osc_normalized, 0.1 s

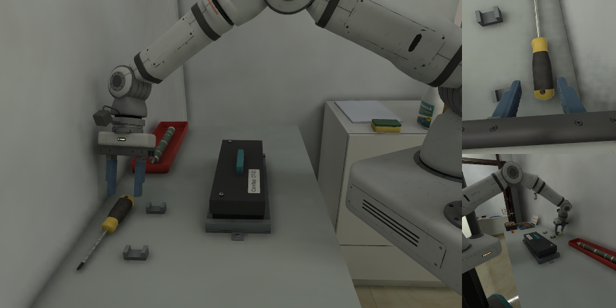R 333 637 54, -36 23 -90, 55 83 -1, 50. Base. Camera -323 661 422, 84 -35 -43, -39 -92 -2

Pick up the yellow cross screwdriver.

[0.000, 0.000, 0.000, 0.000, 0.000, 0.000, 0.09, 0.000, 0.000, 0.000]
